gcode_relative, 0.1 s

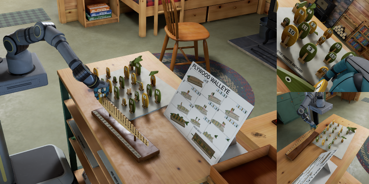R 364 -436 100, 1 13 -99, 99 14 3, 21, tips 14 16 104, 13 62 105, 5 38 53. Base. Camera -114 -1847 1059, 36 76 -53, 90 -43 0

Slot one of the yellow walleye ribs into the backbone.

G91 G1 X0.3 Y-0.2 Z-2.8 A0.0 B0.0 C0.0 S6.5
